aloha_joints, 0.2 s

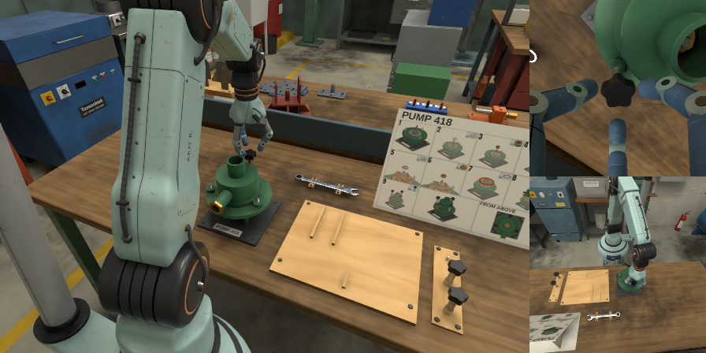R joints -13 15 101 -2 56 -97, 451 105 185, 0 0 -100, -36 93 0, 43, tips 0 -29 147, 26 15 146, -26 15 147. Torso joints 273. Base. Camera -199 -261 653, 71 35 -61, 43 -90 -2
[-0.230, 0.259, 1.763, -0.037, 0.980, -1.692, 0.30, 0.000, -0.029, 0.147, 0.026, 0.015, 0.146, -0.026, 0.015, 0.147, 0.273, 0.000, 0.000, 0.000]

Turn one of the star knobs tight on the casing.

[-0.231, 0.258, 1.766, -0.040, 0.976, -2.160, 0.30, 0.000, -0.029, 0.147, 0.025, 0.014, 0.147, -0.025, 0.015, 0.147, 0.273, 0.000, 0.000, 0.000]
